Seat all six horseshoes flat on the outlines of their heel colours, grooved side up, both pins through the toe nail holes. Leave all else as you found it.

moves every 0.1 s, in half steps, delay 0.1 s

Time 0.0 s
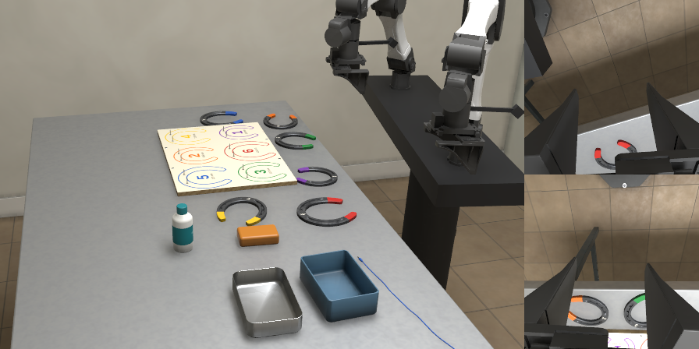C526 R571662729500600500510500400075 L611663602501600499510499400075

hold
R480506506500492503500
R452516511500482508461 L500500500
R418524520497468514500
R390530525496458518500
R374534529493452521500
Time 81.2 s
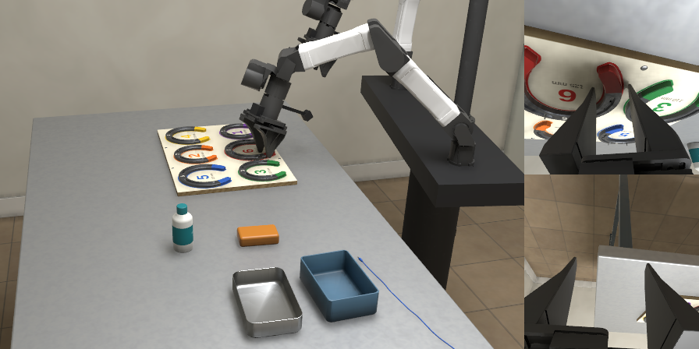C526 R544668788459590486526497404075 L499690666471593476565501424036

L541454502500510500500
L554458503501516501500
L575464504503526500500
L593466509504536499500
L612468510504544496500
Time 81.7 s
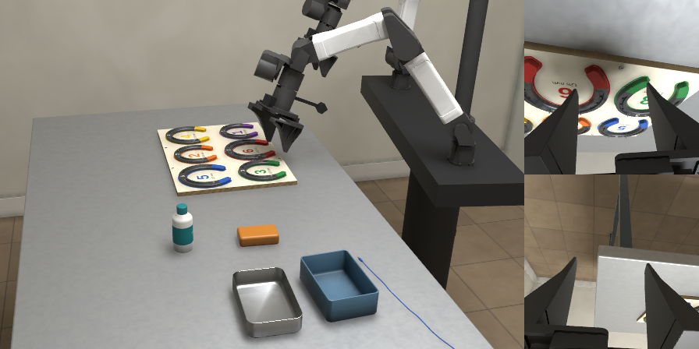C526 R544668788459590486526497404075 L509683667469593480557501418075

L626466510504548496500
L633464512504550496500
L634464513504550496500
L627468512501546496500
L617476513501542496500
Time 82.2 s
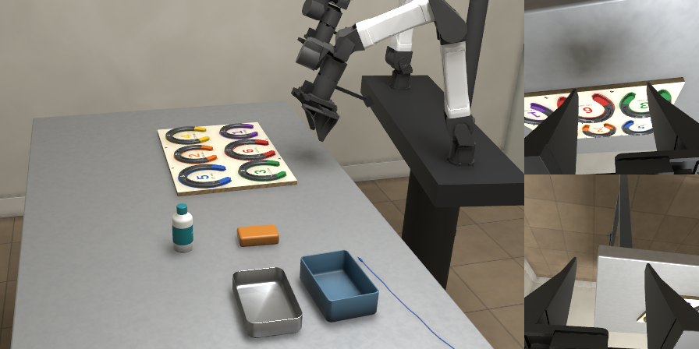C526 R544668788459590486526497404075 L537675669466594495523504403075

L598482510503534494500
L578486507503526494500
L547492504501516496500
hold
L510500501
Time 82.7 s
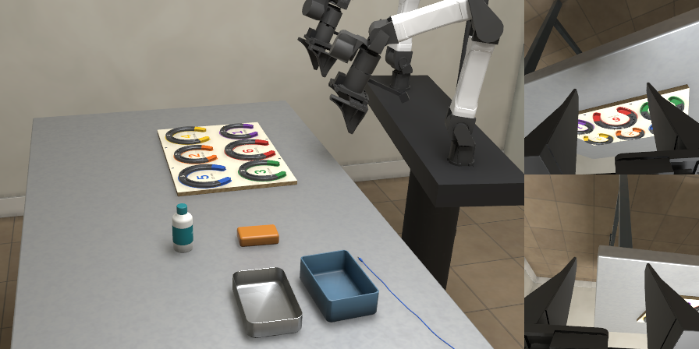C526 R544668788459590486526497404075 L556670671468595505499505400075

hold
hold
hold
hold
hold
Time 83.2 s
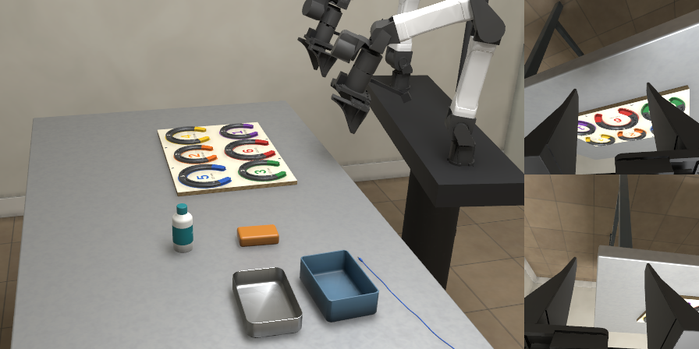C526 R544668788459590486526497404075 L557670671468595505498505400075

hold
hold
hold
hold
hold
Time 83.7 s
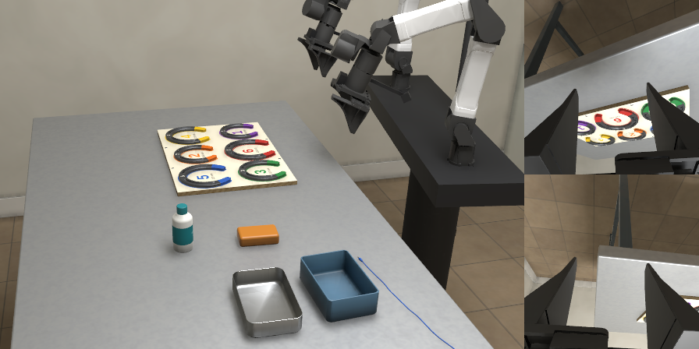C526 R544668788459590486526497404075 L557670671468595505498505400075

done
